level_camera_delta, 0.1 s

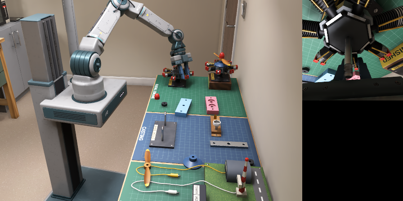R 180 656 1530, 23 89 -39, 86 0 50, 25. Base. Camera 1530, -1 47 89, 100 1 0

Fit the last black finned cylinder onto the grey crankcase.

R500503499500500500475 B500500500
